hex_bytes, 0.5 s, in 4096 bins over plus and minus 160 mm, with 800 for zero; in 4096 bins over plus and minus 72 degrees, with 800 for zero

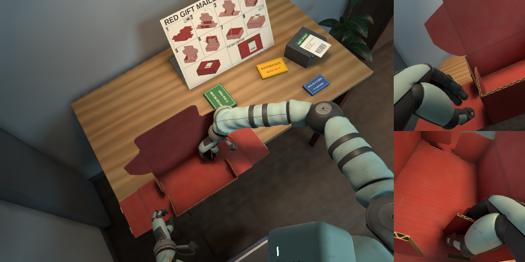R -66 1017 365, 18 96 -21, -98 16 -13, 0, tips 14 34 103, 17 43 102, 3 44 102. L -211 972 150, 10 86 51, 64 34 -69, 13, tips 13 -28 104, 17 -53 104, 4 -54 104. Base. Camera 1811, -11 90 42, 99 12 0

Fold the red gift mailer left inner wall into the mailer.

8048057FF800800800FFF8008008008008008008008008005E28A2757781752B448677FD86780A8067918098007B5807800800800
